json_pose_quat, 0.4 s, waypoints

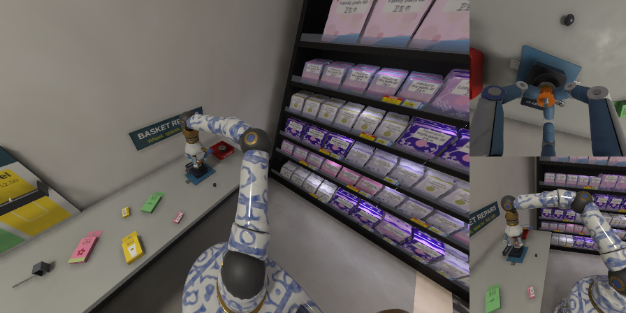R 553 -191 82, 1 -1 -100, 15 99 -1, 20, tips 0 -21 132, 15 8 132, -13 10 133. Base. Camera 0 91 651, 53 -53 -66, -71 -71 0
{"arm": {"position": [0.553, -0.191, 0.082], "rotation": [0.004, 0.077, 0.997, -0.003], "gripper": 0.020, "thumb": [0.000, -0.021, 0.132], "index": [0.015, 0.008, 0.132], "middle": [-0.013, 0.010, 0.133]}, "base": [0.000, 0.000, 0.000]}

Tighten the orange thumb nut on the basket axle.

{"arm": {"position": [0.554, -0.192, 0.083], "rotation": [0.004, 0.521, 0.854, -0.002], "gripper": 0.005, "thumb": [0.000, -0.013, 0.128], "index": [0.003, 0.001, 0.124], "middle": [-0.002, 0.001, 0.123]}}
